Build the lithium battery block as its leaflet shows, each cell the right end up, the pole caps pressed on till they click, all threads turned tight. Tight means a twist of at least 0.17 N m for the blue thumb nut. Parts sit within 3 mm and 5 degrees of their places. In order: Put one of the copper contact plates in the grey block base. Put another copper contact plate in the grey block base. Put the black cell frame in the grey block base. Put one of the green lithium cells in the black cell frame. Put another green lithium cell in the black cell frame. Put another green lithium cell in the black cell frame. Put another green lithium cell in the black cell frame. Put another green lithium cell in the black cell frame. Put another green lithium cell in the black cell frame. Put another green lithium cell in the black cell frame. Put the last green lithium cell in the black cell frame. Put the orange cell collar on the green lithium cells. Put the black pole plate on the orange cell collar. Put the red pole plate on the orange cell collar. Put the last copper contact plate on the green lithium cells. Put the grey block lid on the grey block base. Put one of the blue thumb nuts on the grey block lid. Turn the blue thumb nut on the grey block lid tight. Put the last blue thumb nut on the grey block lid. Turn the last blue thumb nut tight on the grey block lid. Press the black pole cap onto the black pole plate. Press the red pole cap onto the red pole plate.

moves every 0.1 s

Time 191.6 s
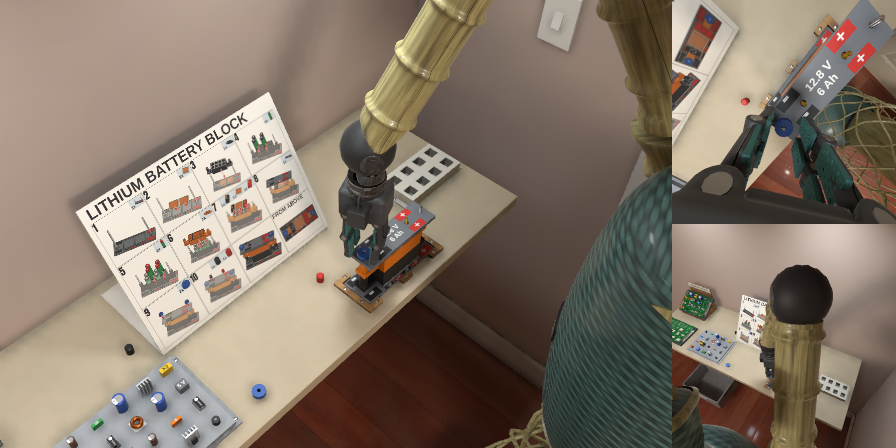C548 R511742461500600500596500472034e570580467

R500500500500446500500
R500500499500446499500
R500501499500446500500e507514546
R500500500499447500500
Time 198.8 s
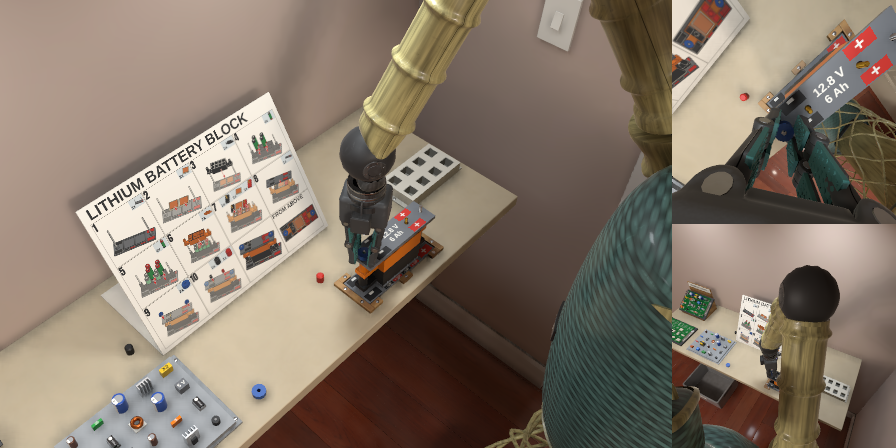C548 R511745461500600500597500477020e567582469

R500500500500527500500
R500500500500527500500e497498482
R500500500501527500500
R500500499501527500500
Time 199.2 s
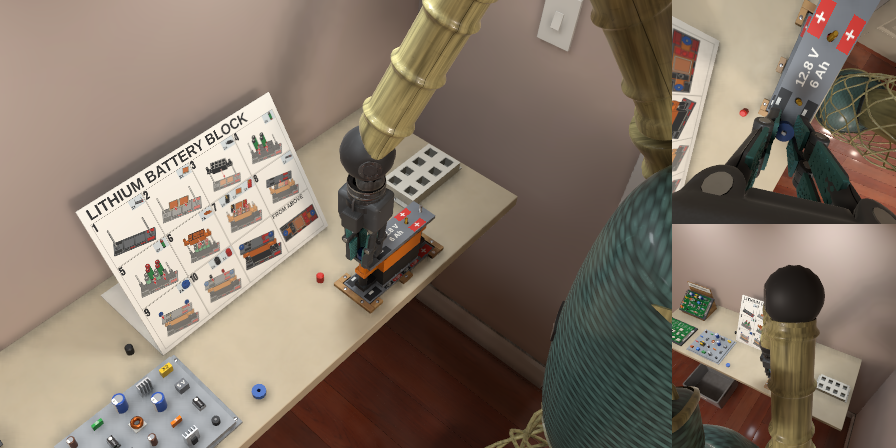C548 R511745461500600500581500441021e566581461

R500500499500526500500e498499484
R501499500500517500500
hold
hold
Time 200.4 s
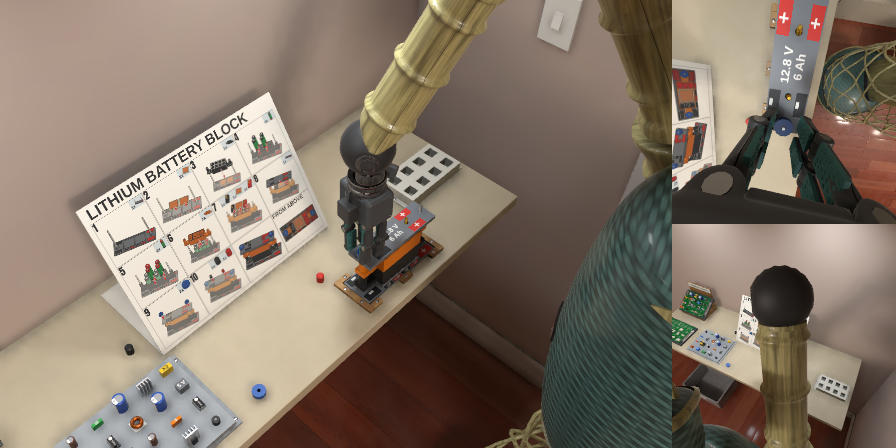C548 R511740460500600500561500421029e570578456

R490473488500489500503e517490502
R483486482500483500500e503498503
R479502477500478499500e487507504
R475514471500473499500e475515504
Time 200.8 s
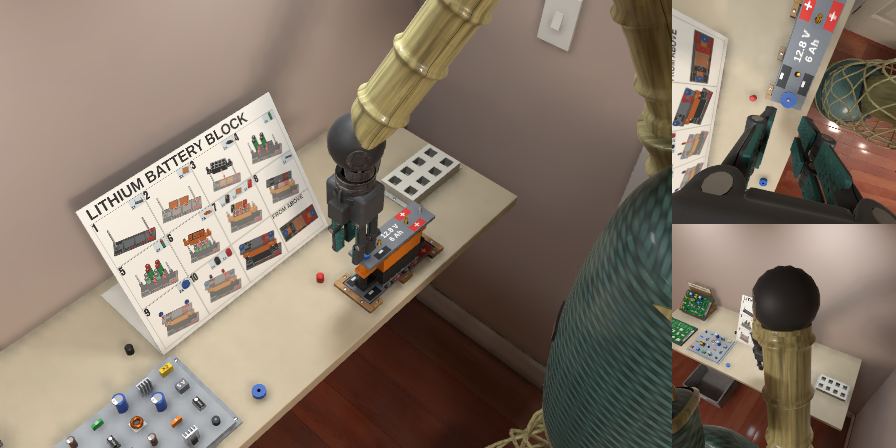C548 R505734453500600501578500437032e571577456

R473519468500471500500
R473521467499469500500
R472521466499468500504
R471521467499468500500e467524504
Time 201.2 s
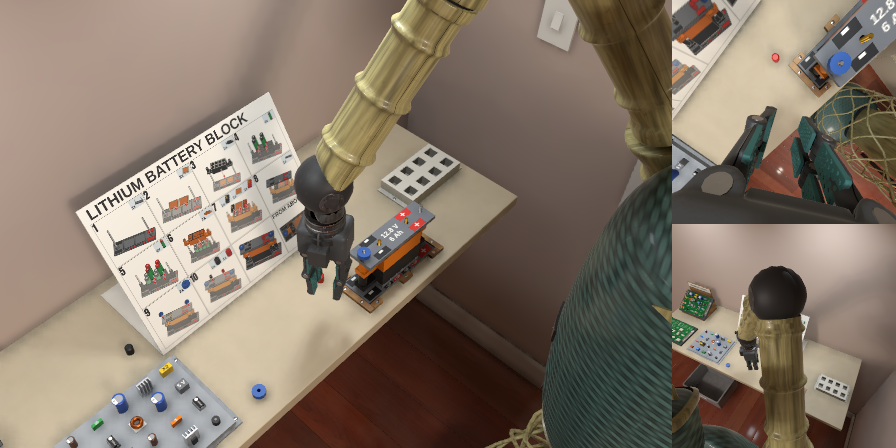C548 R493742439501600501598499478035e558586457

R472521466499469501500e468525504
R472521466499469501500e468527503
R472522466500468501500e468529501
R472522466500468500500e468531500
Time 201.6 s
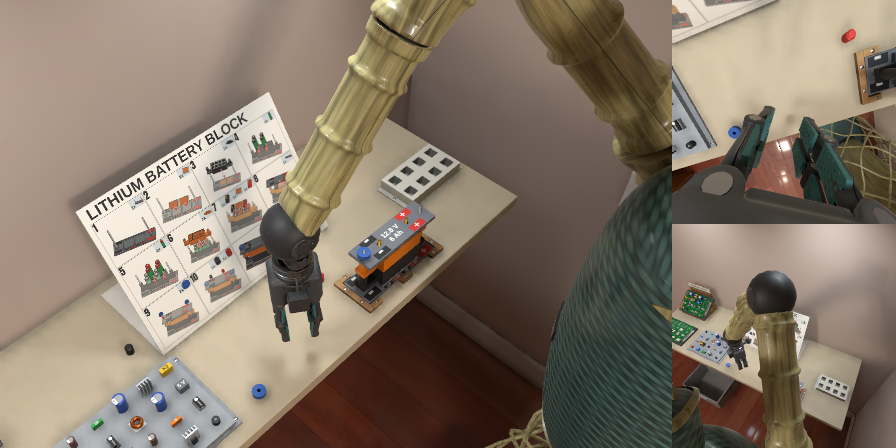C548 R481752424500600501597499525036e543597457

R472521467499469500504
R474519469499471501500
R477518472499474501500
R482514477500479501500
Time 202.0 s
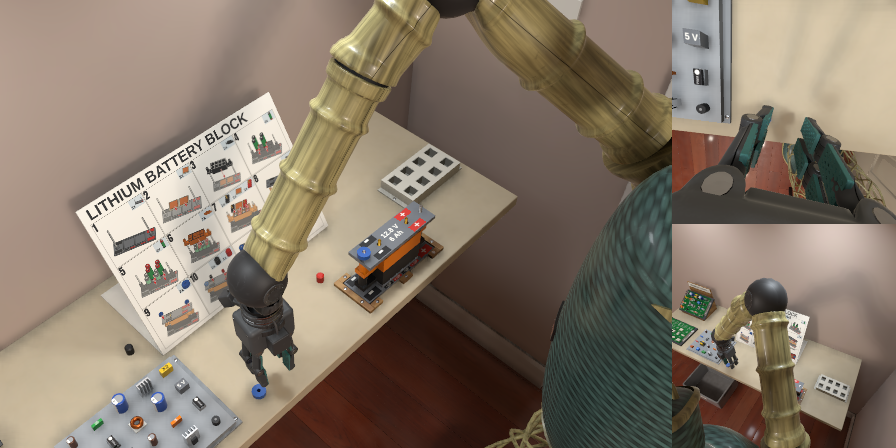C548 R471759412500600500580499561040e531611456

R487510484500485501500e487518501
R493506491500492500500e492512503
R496503497499496500500e496505501
Re499501500
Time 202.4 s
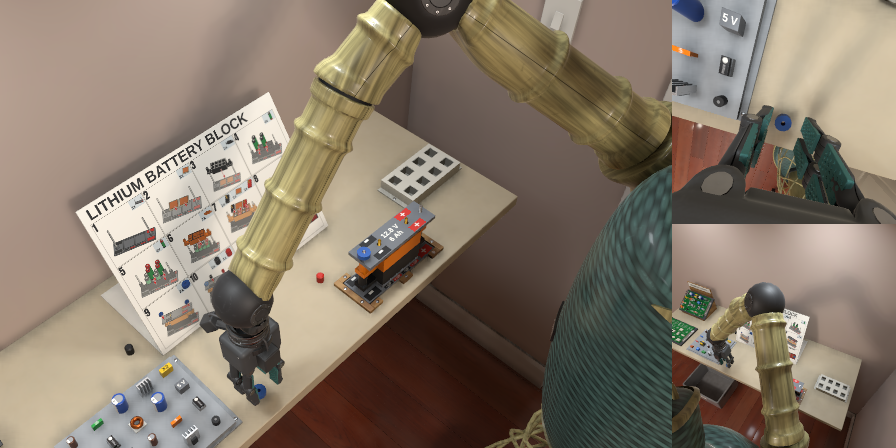C548 R466763406501600500567499575040e527616456

R500500499
hold
R500500500
hold
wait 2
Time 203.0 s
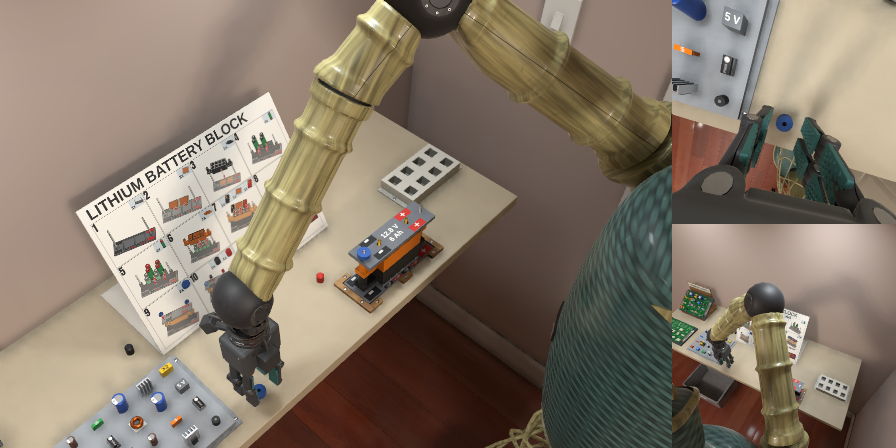C548 R466764406500600500566500575040e527616456

R500507500
R500514501
R499515501
R499511501
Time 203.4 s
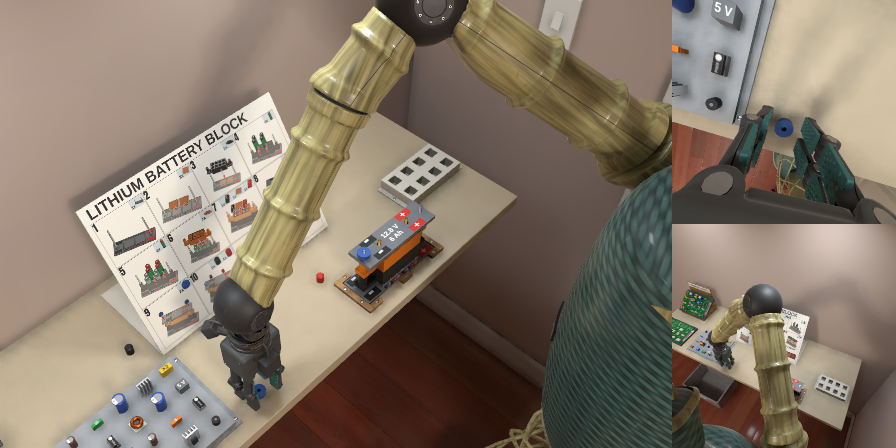C548 R465768406500600500566500575040e525619455

R501507500e496505498
R501505499e498503499
Re499502499
hold
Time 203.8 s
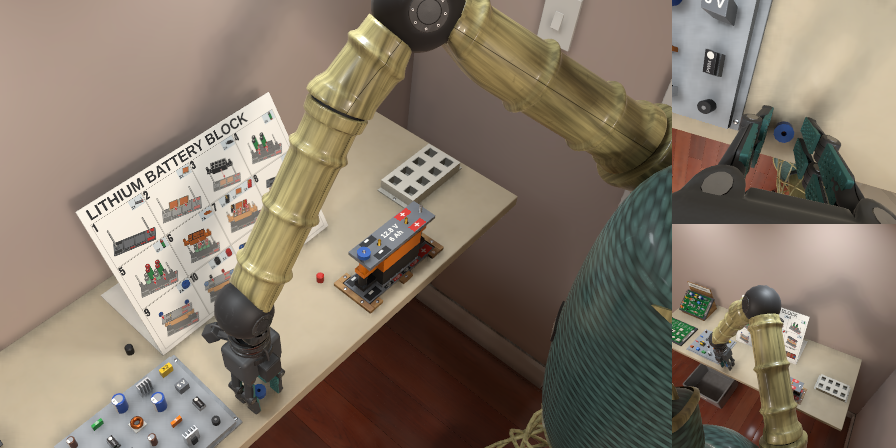C548 R466771406500600500566500575040e524620454

R500499500500500501471
hold
hold
hold
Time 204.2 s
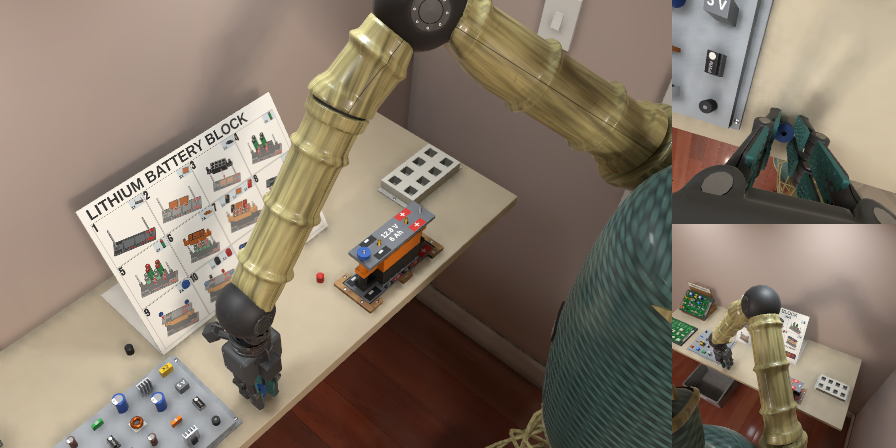C548 R466770406499600500566501575020e525620454

R500499500
R500489500
R501476500e510487508
R504462504e517479514
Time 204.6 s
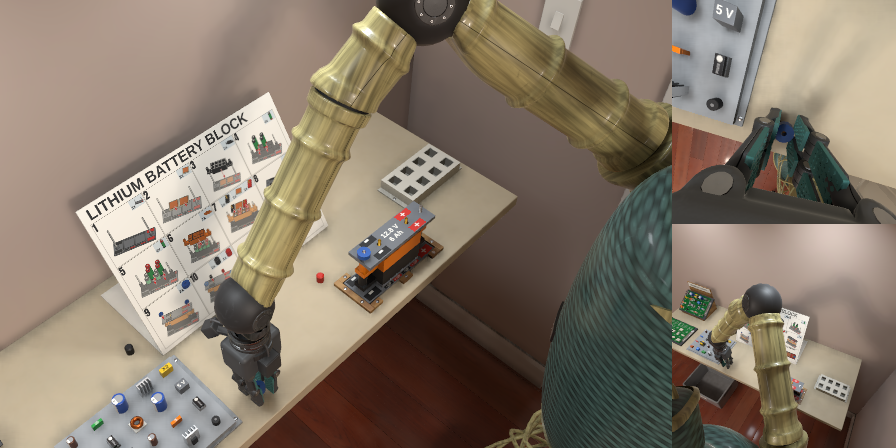C548 R465767406499600500566500575020e527617455

R508455510500501499500e524472517
R517458518500503499500e528470521
R524466527500504499500e531471524
R530477534500504499500e531474526
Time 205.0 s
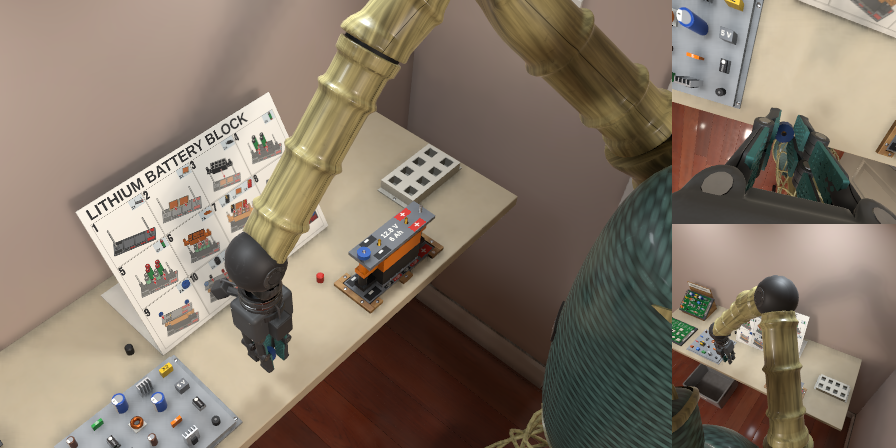C548 R472748413499600500568501573020e538604464

R534485537500504499500e530478526
R535490539500504500500e530480525
R536491539501504499500e531481524
R536492539501505499500e531483523
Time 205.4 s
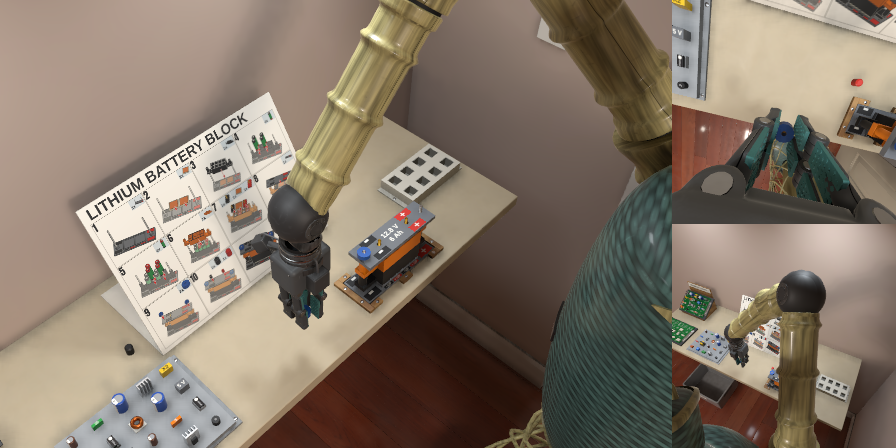C548 R485743428499600500572501569020e552595475

R536492539501505499500e532484522
R536492539500504499500e533485523
R536492539500504499500e535486523
R535492539501505500500e536487522
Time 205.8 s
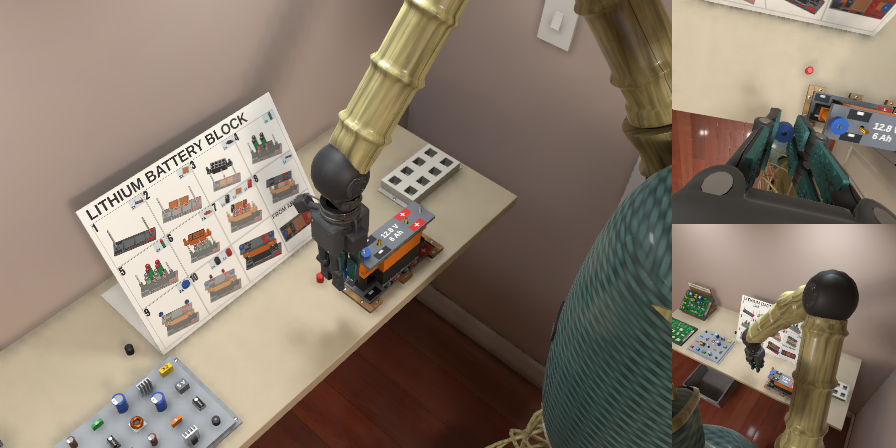C548 R500740445500600500576501565020e566588486

R535492539501505500500e537488522
R535492539500504499500
R536492539500504499500
R536492539501505499500e542492519
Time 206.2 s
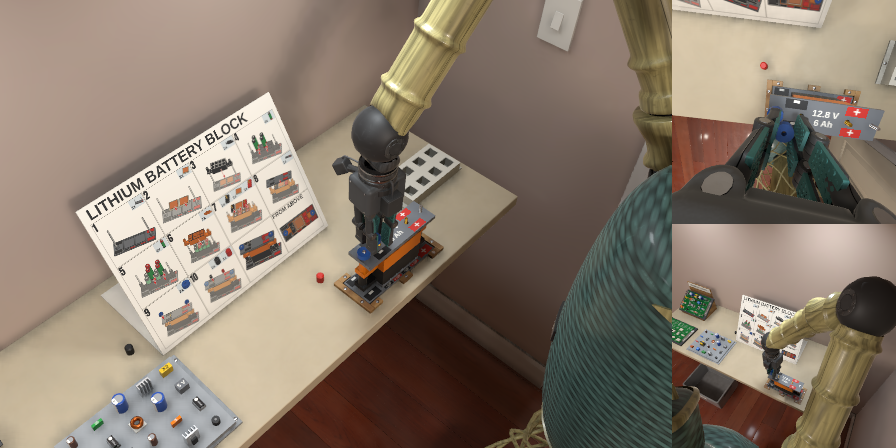C548 R517736464499600499581501559020e583583496

R535491539501505499500e544493519
R534492538501504499500e543495518
R532493536501504500500e541496516
R527497530501503499500e533498512
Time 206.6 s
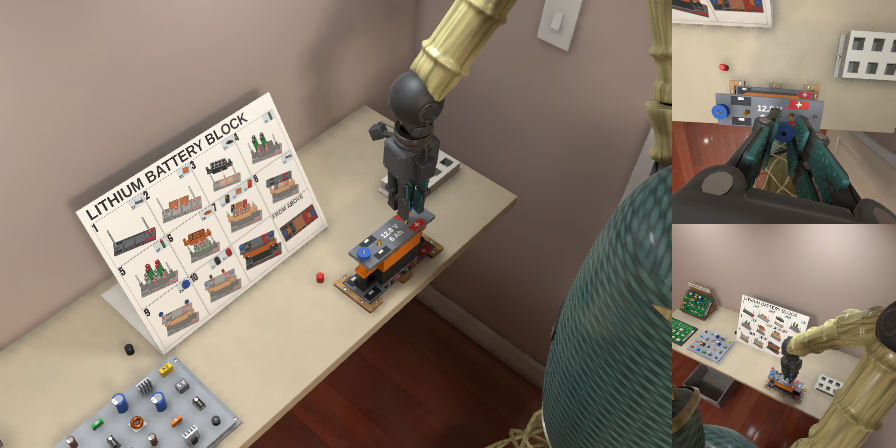C548 R531733480499600499585501553020e603582505

R522502524501503499500e522500508
R514510517e505501504
R508515510e492502501
R503513504
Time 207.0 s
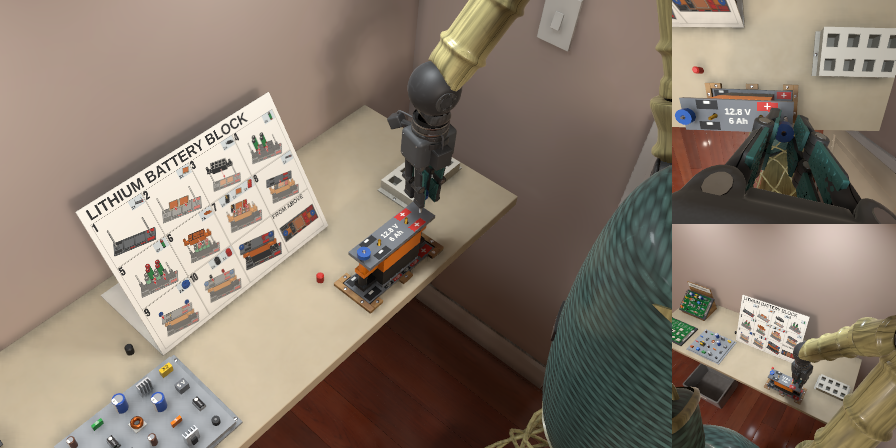C548 R538736488500600500586500551020e607582508

R501508501
hold
hold
R500500500500501500500
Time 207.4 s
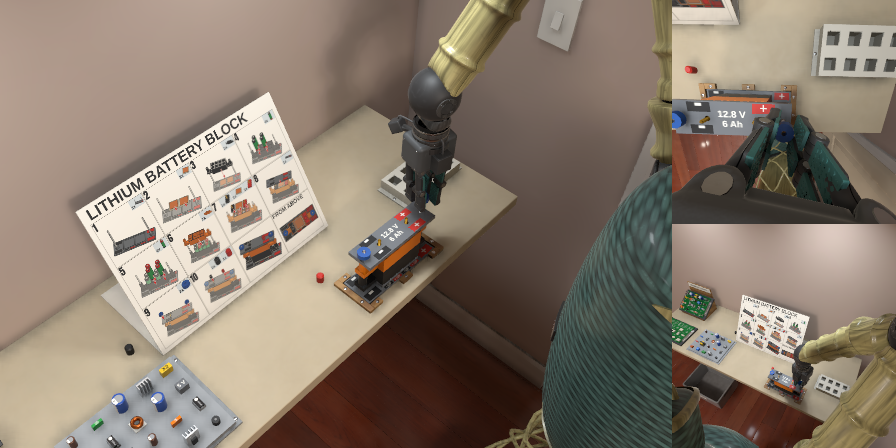C548 R538739489500600500586500551020e605583508

hold
hold
hold
R499504499
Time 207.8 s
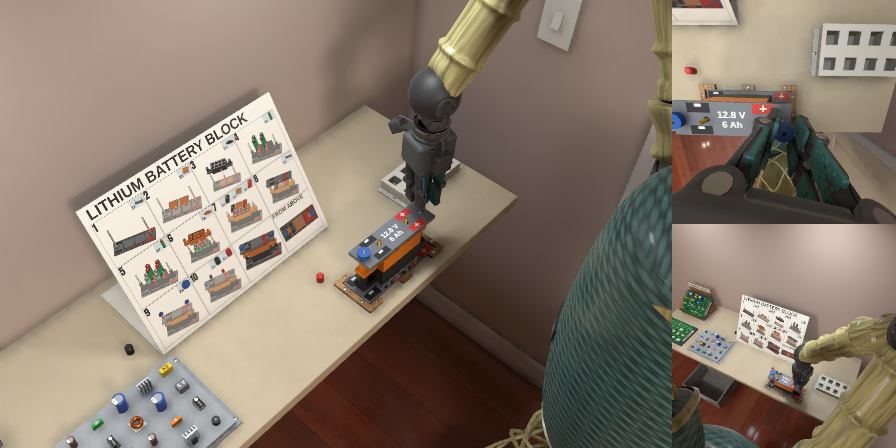C548 R538739489500600500586500550020e604583508

R499508498500501501500
R499509499
R499506499
R500504500
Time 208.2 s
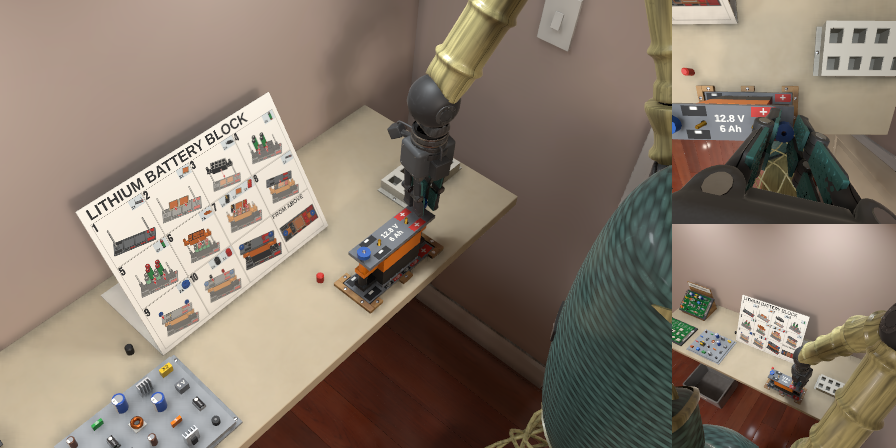C548 R538742488499600500587500550020e600583506

R500504500
R500504499
hold
hold
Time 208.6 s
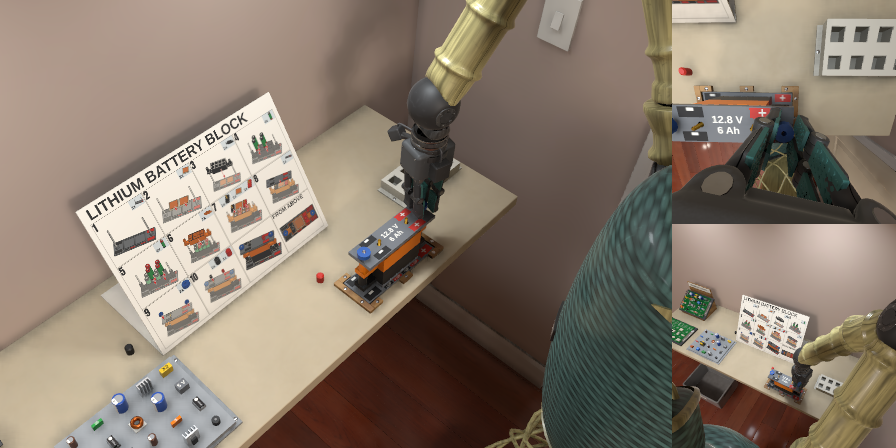C548 R538743488499600500587500549020e599583506

R500502499
R500505500500504500500
R500504500500522500500e488495485
R500501499500542500500e483489471
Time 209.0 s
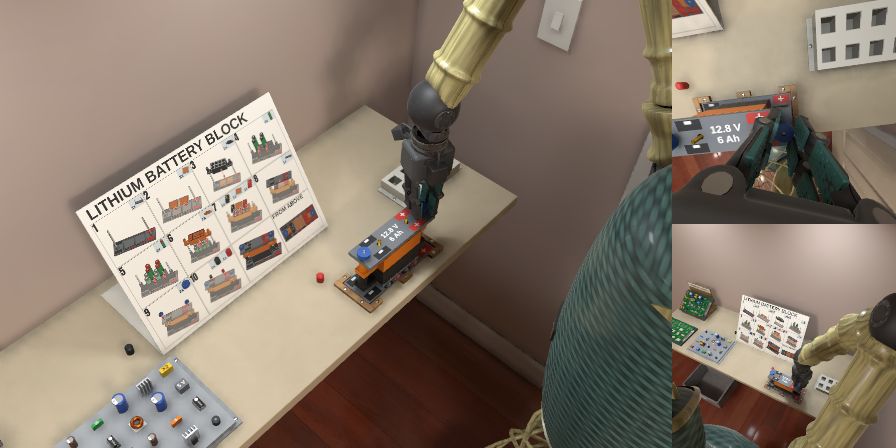C548 R538745489499600500596501529020e596582503

R500499499500552500500
R499499499500554500500
R500499499500554500500e482491462
R500499499500554500500
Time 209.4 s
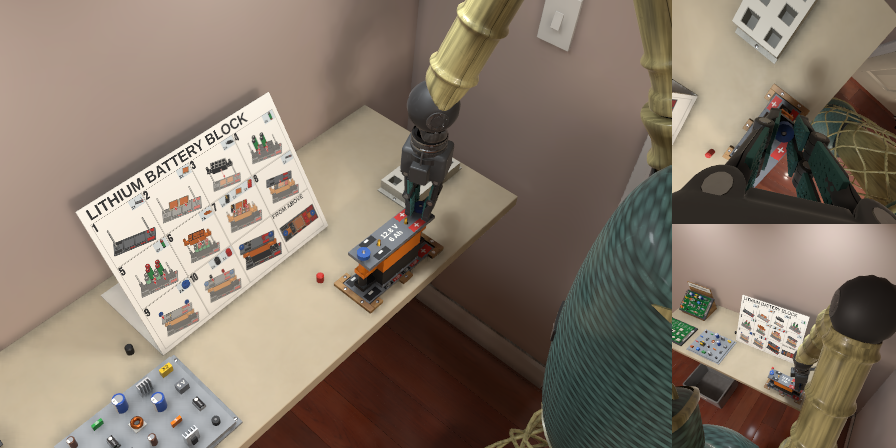C548 R538745488499600500587501451020e588577487

R500499500500554500500e484495468
R500499500501554499500
R500499500501554499500e486497471
R500499500500553500500
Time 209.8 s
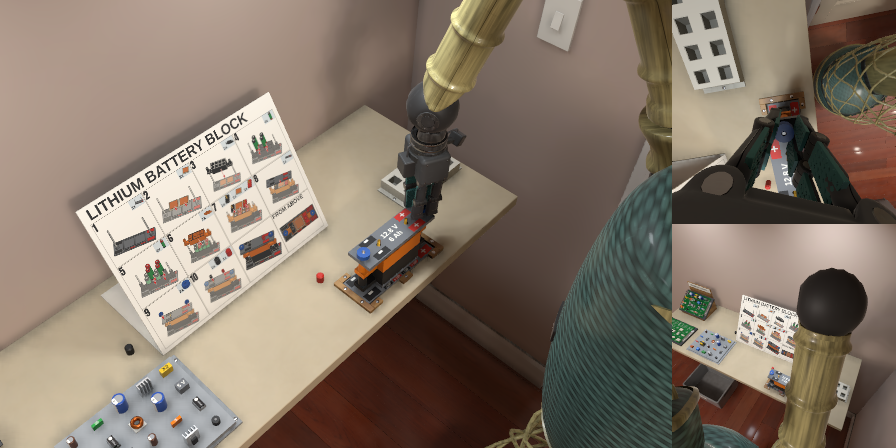C548 R538745488500600500534500406020e581576474

R500499500500553500500
R500499500500552500500
R500499499500542500500e485501471
R500499500500530500500e486502472
